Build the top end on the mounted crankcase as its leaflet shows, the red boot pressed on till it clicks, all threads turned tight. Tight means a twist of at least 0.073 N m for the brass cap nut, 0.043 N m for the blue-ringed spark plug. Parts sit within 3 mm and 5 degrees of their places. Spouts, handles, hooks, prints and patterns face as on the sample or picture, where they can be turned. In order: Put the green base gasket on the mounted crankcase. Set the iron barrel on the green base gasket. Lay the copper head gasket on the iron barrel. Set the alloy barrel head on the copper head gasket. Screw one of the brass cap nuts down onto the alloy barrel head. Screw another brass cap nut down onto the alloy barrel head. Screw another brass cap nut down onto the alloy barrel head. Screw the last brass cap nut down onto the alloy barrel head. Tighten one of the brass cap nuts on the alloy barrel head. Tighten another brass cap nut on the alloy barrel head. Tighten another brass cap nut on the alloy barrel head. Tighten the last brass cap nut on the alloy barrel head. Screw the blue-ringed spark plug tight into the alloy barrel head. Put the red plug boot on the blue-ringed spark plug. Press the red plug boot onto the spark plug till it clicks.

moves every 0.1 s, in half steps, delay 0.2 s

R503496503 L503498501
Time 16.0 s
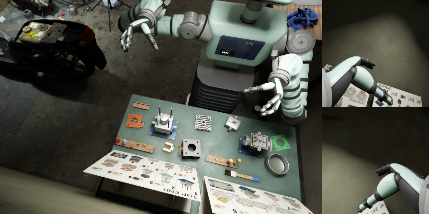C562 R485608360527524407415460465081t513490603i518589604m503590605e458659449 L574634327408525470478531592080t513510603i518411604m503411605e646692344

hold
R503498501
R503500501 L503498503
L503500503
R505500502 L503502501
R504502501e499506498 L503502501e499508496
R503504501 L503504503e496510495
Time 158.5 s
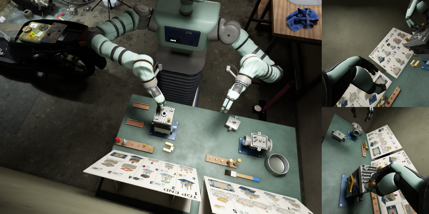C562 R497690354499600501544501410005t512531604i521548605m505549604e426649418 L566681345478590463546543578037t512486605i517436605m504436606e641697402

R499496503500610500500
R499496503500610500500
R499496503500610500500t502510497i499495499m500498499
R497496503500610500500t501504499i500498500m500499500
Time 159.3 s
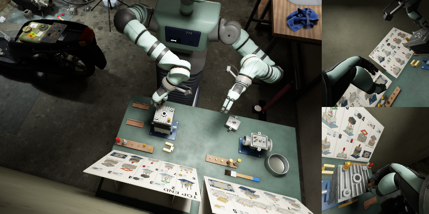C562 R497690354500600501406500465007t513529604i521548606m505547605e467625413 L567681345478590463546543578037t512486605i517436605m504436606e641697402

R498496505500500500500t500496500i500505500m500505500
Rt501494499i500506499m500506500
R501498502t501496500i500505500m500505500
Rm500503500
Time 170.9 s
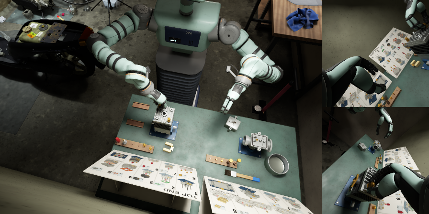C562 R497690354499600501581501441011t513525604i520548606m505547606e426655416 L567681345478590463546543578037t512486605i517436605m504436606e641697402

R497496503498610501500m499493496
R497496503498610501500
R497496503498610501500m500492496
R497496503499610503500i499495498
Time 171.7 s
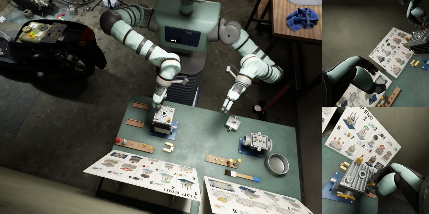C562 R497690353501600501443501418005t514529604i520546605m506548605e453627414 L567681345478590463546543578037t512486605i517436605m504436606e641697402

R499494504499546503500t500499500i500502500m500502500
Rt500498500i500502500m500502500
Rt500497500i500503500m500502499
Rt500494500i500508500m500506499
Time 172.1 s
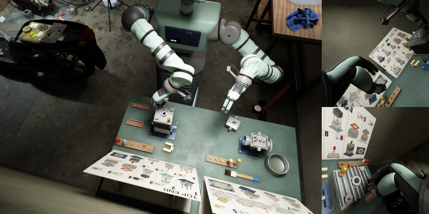C562 R497690354500600500403500476009t514528604i521548605m505550606e472624413 L567682345478590463546543578037t512486605i517436605m504436606e641697402

Rt499495500
Rt499497500m500504500
R499498503499486498500t499500500
R497498503499446498500
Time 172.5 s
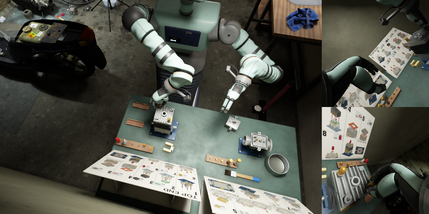C562 R497690354500600500403500476019t513523604i520554605m505555605e473624413 L566681345478590463546543578037t512486605i517436605m504436606e641697402

R495498504500408500500
R495496504500394500500
R497496503499390498500
R499498503499390498500
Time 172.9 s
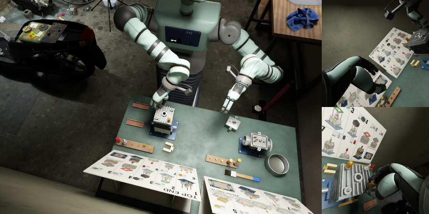C562 R497690354500600500419500442021t513523604i520556605m505556605e461624414 L567681345477590463546543578037t512486605i517436605m504436606e641697402

R499498503500392500500
R498498501500392500500
R498498501501392497500t500502500i500498500m500498500
R497498503501390497500t500503500i499499500
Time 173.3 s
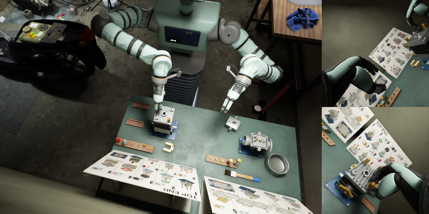C562 R497690354500600501478500402021t513523604i520556605m505556605e437635417 L566681345478590463546543578037t512486605i517436605m504436606e641697402

R496498501499390498500t500499500i499500500m500499500
R498498501499392498500t500504500i500496500m500495500
R500498500501392497500
R501498502502390499500m500495500
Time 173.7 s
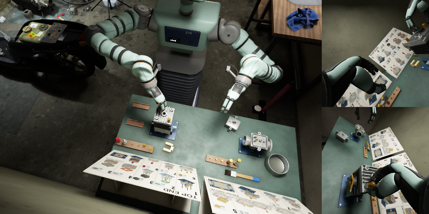C562 R497690354499600500557501418018t513525604i520555605m505555605e425651418 L566681345478590463546543578037t512486605i517436605m504436606e641697402

R501498502499418498500t500503500i500496500m500495500
R501498502499500498500t500503500i500496500m500495500
R499498504501576502500t500503500i500496500m500495500
R496496508499604503500t500499500i499500500m500495500
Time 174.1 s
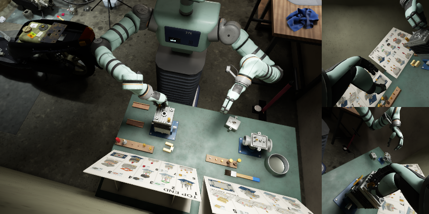C562 R497690354500600500599500484011t513528604i520551605m505550605e432661411 L566681345478590463546543578037t512486605i517436605m504436606e641697402

R498496505498608501500t501502499i499499499m500499499
R499498504499610498500t502507498i499496499m499495497
R499498504499610498500t502512496i499494498m499494496
R501496504498610501500i499494498
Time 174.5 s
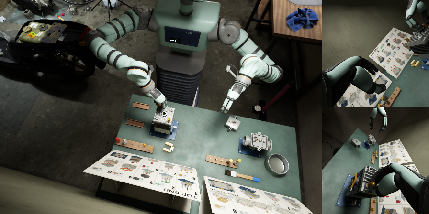C562 R497690354499600501571501429008t512528604i520550605m506547607e426652418 L566681345478590463546543578037t512486605i517436605m504436606e641697403

R501496504498610501500i499494498m500494497
R501496502498610501500
R501496502499610503500
R501496502499610503500e622442485
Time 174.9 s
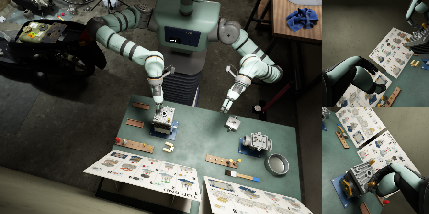C562 R497691354501600501495501400005t512530604i520549605m505546605e435636417 L566681345478590463546543578037t512486605i517436605m504436606e641697402

R499496503499610503500t501507498i499496499m500496499
R498496501501610502500t500502500i500499500m500499500
R498494501499582503500t500499500i500501500m500501500
R499496503499500503500t500499500i500502500m500502500
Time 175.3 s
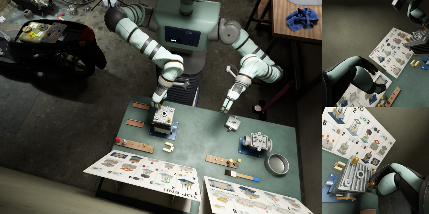C562 R497691354501600500423501436005t512530604i520548605m505546605e459624414 L567681345478590463546543578037t512486605i517436605m504436606e641697402

R497498503500426500500t501499499i500503499m500502499
R495496504500396500500t501498500i500503500m500502500
R497496503500390500500t501495500i500505500m500508500
R501496502499390498500t500495501
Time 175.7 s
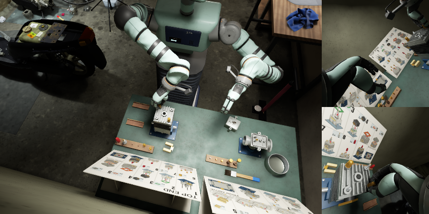C562 R497691354500600501419501442009t512528604i520550605m505548605e461623414 L567681345477590463546543578037t512486605i517436605m504436606e641697402

R501496502499392498500i500503500
R498498501499392498500
R496498501499390498500t500501500i500499500m500499500
R497498503500390500500m500498500
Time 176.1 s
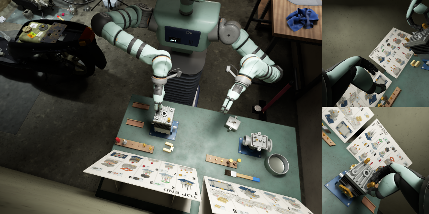C562 R497690354500600501488501401020t512523604i520555605m506556605e437634417 L567681345478590463546543578037t512486605i517436605m504436606e641697402

R496498501500392500500t501505500i500497500m500496500
R498498501501392497500t500505500i500496500m500494500
R500498500501390497500t500505500i500496500m500494500
R501498502499390498500t500505500i500495500m500494500
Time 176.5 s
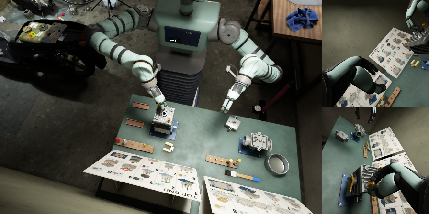C562 R497690354498600500565501424017t512524605i520554605m505554606e425650418 L566681345478590463546543578037t512486605i517436605m504436606e641697402

R501498504499418498500t500505500i500497500m500494500
R501498504500500500500t500505500i500501500m500500499
R499498504501576502500t500504498i499498499m500498498
R498498505498604501500t501509496i499496498m500497498
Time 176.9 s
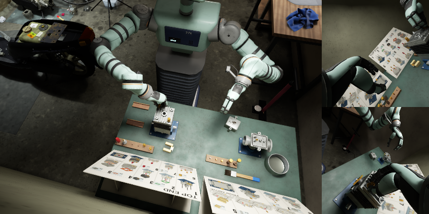C562 R497690354500600500599500489007t513529605i520550606m505548606e432660412 L566682345478590463546543578037t512486605i517436605m504436606e641697402

R499498504497608499500t502512495i499493498m499494497
R501498504499610498500t503511496m499493497
R501496504500610500500
R501496502500610500500
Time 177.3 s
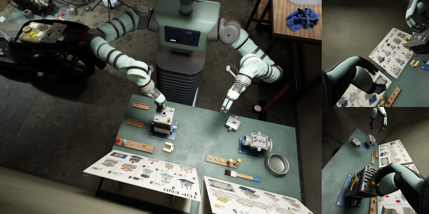C562 R497691354499600500570501429005t511531604i520550605m506548605e425651418 L566681345478590463546543578037t512486605i517436605m504436606e641697403

R501496502498610501500m500495498
R501496502498610501500
R501496502499610503500e610434483
R501496502499610503500
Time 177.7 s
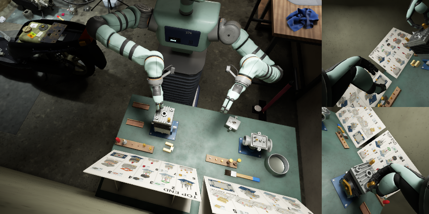C562 R497691354501600501495501400004t511531604i520549605m505546605e435636417 L566681345478590463546543578037t512486605i517436605m504436606e641697402

R500496500499610503500t503507498i499497499m500497499
R498496501499610503500t501502500i500499500m500499500
R498496501499596503500t500499500i500501500m500501500
R498494501499554503500t500499500i500502500m500502500
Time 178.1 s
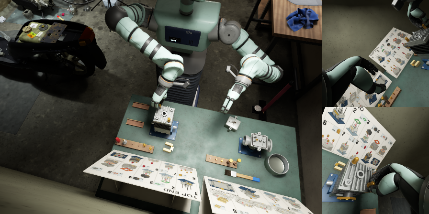C562 R497691354501600501423501436005t511531604i520549605m505546605e459624415 L567681345478590463546543578037t512486605i517436605m504436606e641697402

Rt501499500i500503500m500502500
R497496503500504500500t501498500i500503500m500502500
Rt502495500i500505500m500507500
Rt502494500
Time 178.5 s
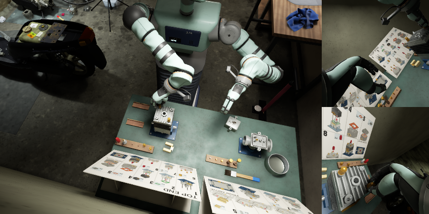C562 R497690354500600500403500476009t510528604i520551605m505549605e473623414 L567681345478590463546543578037t512486605i517436605m504436606e641697402

Rt502495500
Rt501498500
R499498503500470500500m500501500
R497498503500426500500
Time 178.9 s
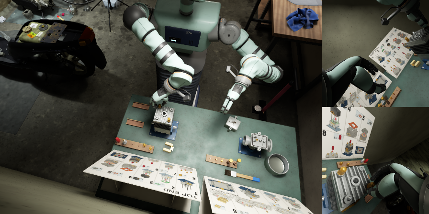C562 R497690354500600500403500477019t512523604i520555605m505554605e474623414 L567681345478590463546543578037t512486605i517436605m504436606e641697402

R497496503499400498500
R497496503499392498500
R497498503500392500500
R499498503500392500500
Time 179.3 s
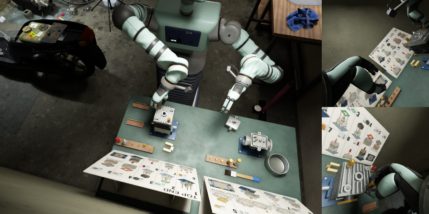C562 R497690354500600501424500435021t513522604i520556605m505556605e460623415 L567681345477590463546543578037t512486605i517436605m504436606e641697402

R500498500499390498500
R498498501499390498500t500501500
R496498501501392497500t500503500i499499500m500499500
R496498501501392497500t501507498i499497499m500497499
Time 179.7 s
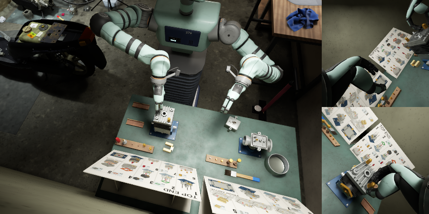C562 R497690354499600500497500400021t513522604i520556605m505556605e436635417 L567681345478590463546543578037t512486605i517436605m504436606e641697402

R498498501499392498500t500505500i500495500m500495500
R498500501501392497500
R501500502502390499500m500496501
R501498502499390498500t500503500i500496500m500495500
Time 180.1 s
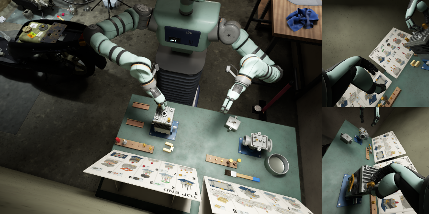C562 R497690354499600500571501430014t513527604i520553605m505553605e426650418 L566681345478590463546543578037t512486605i517436605m504436606e641697402

R501498502499448498500t500504500i499500500m500495500
R501498504500538500500t500502500i500501500m500494500
R498498505501592502500t499500500m500495500
R498496505498608501500t500503499i500499500m500499499
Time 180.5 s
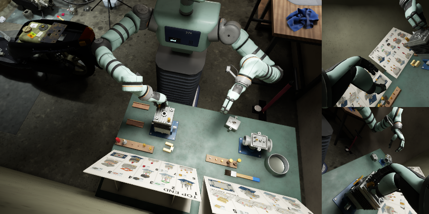C562 R497691353500600500599500488009t513528605i520550605m505548605e432660412 L567682345478590463546543578037t512486605i517436605m504436606e641697402

R499496504498610501500t501507498i499496499m500497498
R501498504499610498500t501512496i499494498m499495496
R501496502499608498500t502513496i499494498m499493496
R501496502498610501500
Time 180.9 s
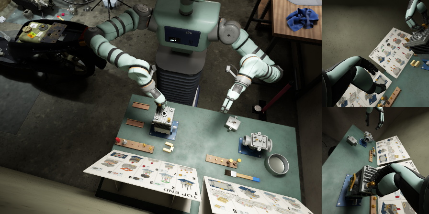C562 R497691354499600501564501423007t512529604i520550605m506547606e426649418 L566681345478590463546543578037t512486605i517436605m504436606e641697403

R501496502499610503500
R503496501499610503500m500495498e604430483
R501496502499610503500
R500494500499612503500
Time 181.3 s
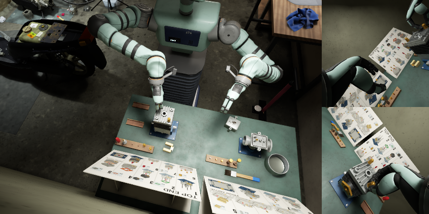C562 R497691354501600501487501401005t511530604i520549605m505546605e438633417 L566681345478590463546543578037t512486605i517436605m504436606e641697402

R500496500499610503500t501505499i500498500m500497499
R498496501499610503500t501500500i500501500m499500500
R498494501499552503500t500499500m500501500
R500496500498464501500t500499500i500502500m500502500
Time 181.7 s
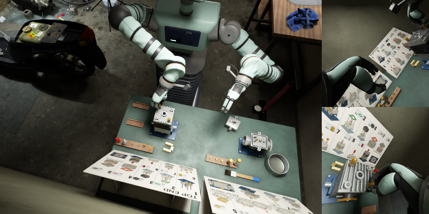C562 R497691354501600501418501443005t511530604i520549605m505546605e463623415 L567681345478590463546543578037t512486605i517436605m504436606e641697402

R497496503498408501500t501498500i500503500m500502499
R497496503498392501500t501497500i500504500m500503499
R499496503500390500500t501494499i500505500m500508499
R501496502500390500500t501495500m500507500
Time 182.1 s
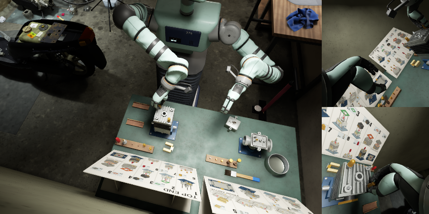C562 R497691354500600501424500435010t511528605i520551605m505549605e460623415 L567681345478590463546543578037t512486605i517436605m504436606e641697402

R498496501499392498500t501497500
R496498501501392497500t501501500m500501500
R497498503499390498500t501503500
R496498501499390498500t501507499i500498500m500497500
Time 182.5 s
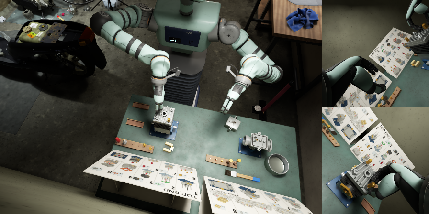C562 R497690354499600501496501400021t512523604i520555605m505556605e436634418 L567681345477590463546543578037t512486605i517436605m504436606e641697402

R496498501500392500500t500504500i500496500m500496500
R500498500501392497500t500504500
R500498500501390497500i500496500m500496500
R501498502499390498500t500501500i500496500m500496500
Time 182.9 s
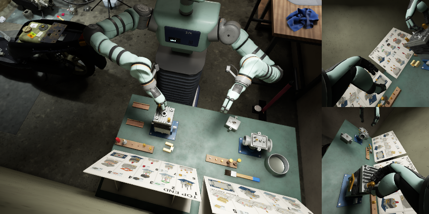C562 R497690354498600500571501430014t513528604i520554605m505554605e426650418 L566681345478590463546543578037t512486605i517436605m504436606e641697402

R501498504499448498500t500498500i500496500m500496500
R501498504500538500500i500501500m500496500
R499496504501592502500m500496500
R498496505498606501500m500496500
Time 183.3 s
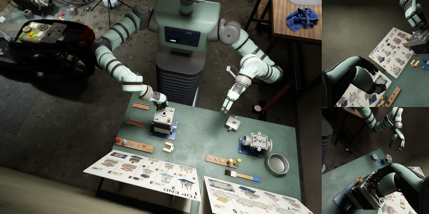C562 R497691353500600500599500489009t513528604i520550605m505550605e431660412 L566681345478590463546543578037t512486605i517436605m504436606e641697402

R497496503498608501500
R499498503500608500500t500504499i500497500m500498499
R501498502500608500500t501509498i499495499m500496498e541422503
R501498502498610501500t501512496i499494498m500494496
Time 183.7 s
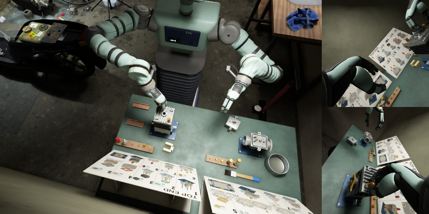C562 R497690354499600501564501423011t513527604i520552605m505547606e426648419 L566681345478590463546543578037t512486605i517436605m504436606e641697402

R499496503498610501500m500495497
R501496502499610503500t501511497i500496499m500494497
R501496502499610503500
R500496500499610503500i499496499
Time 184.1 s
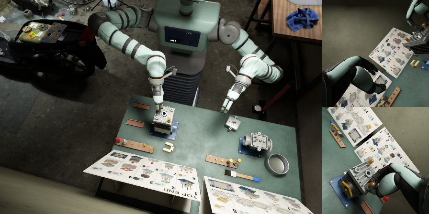C562 R497691354501600501487501401006t513529604i520548604m505547605e438632418 L566681345478590463546543578037t512486605i517436605m504436606e641697402

R498496501501610502500
R499496503501610502500
R501494502499580503500
R501494502499536503500
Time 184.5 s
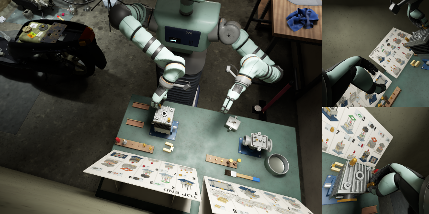C562 R497691354501600500418501443007t512528604i520547605m506547605e463622415 L567681345478590463546543578037t512486605i517436605m504436606e641697402

hold
hold
Rt502509497i500498499m499494497
Rt501504499i500499500m499497499
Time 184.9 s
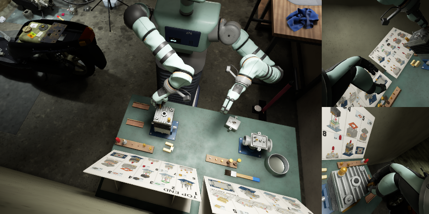C562 R497691354500600500403500477007t512529604i519547605m506548605e474622414 L566681345478590463546543578037t512486605i517436605m504436606e641697402

Rt500499500i499500500m501500500
Ri500501500m500501500
Rt500498500i500502500m500502500
Rt500498500i500502500m500502500
Rt500497500i500503500m500503500
Rt500496500i500505500m500507499
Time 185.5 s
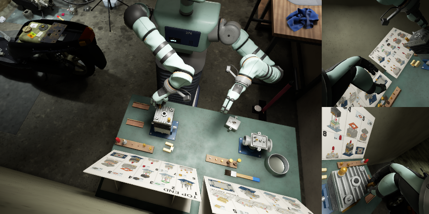C562 R497690354500600500403500476011t512526604i519549605m506550606e475622414 L567681345478590463546543578037t512486605i517436605m504436606e641697402

Ri500505500m500506499
Rt501498500
Ri501502500m500501500
hold
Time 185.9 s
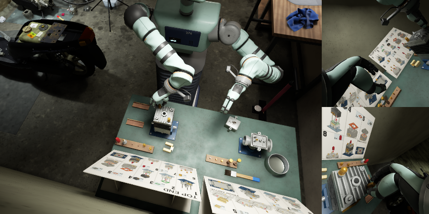C562 R497690354500600500403500476020t512523604i519554605m506556605e475622414 L567681345478590463546543578037t512486605i517436605m504436606e641697402

hold
R497498503500454500500
R497498503502408499500
R497498503502392499500
R497498503499390498500
